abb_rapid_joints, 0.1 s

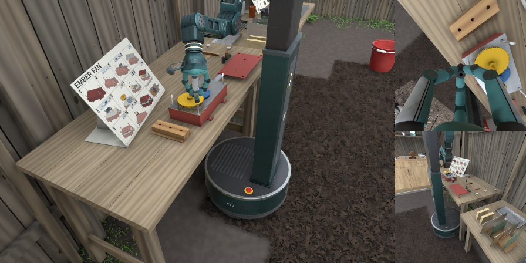R joints -84 11 103 20 -79 151, 83 417 988, 0 1 -100, 44 -90 -1, 12, tips 0 -13 153, 13 8 153, -13 7 152. Torso joints 835. Base. Camera -361 1184 1543, 39 -66 -64, -88 -46 -6
MoveAbsJ [-84.3,11.1,103.4,20.5,-79.1,150.7], vmax, fine, tool0;
g_MoveTo 12.0;
Set_thumb [0.0,-12.9,152.7];
Set_index [13.3,7.7,153.1];
Set_middle [-12.6,7.3,151.9];
Set_torso [835.0];
Set_base [0.0,0.0,0.0];

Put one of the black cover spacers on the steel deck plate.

MoveAbsJ [-81.9,9.4,108.9,22.9,-85.0,147.6], vmax, fine, tool0;
g_MoveTo 0.0;
Set_thumb [0.0,-3.1,147.8];
Set_index [0.4,-0.3,145.9];
Set_middle [-2.9,2.4,146.2];
